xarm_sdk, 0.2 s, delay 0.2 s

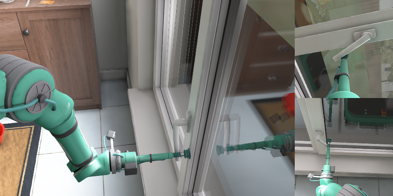R 381 -557 739, -1 -100 -1, -2 -1 100, 40. Camera -153 -339 1423, 76 -12 -64, -15 -99 1
arm.set_servo_cartesian([381.0, -556.8, 739.0, 90.8, -1.1, -0.4])
arm.set_gripper_position(850)

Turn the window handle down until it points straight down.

arm.set_servo_cartesian([425.0, -554.9, 717.0, 89.9, -0.2, -0.1])
